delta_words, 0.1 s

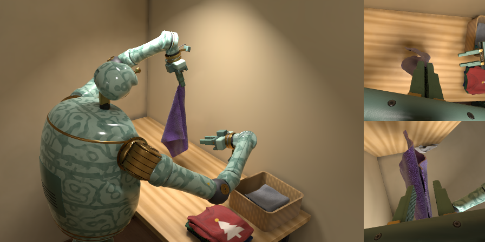R 148 784 1500, -77 32 56, -59 0 -81, 30. L 34 576 1638, 32 94 12, 49 -5 -87, 3. Base. Camera 1041, 2 42 91, 100 -6 0

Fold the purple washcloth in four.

L right 0 tipaway 0 close 2 B500500500
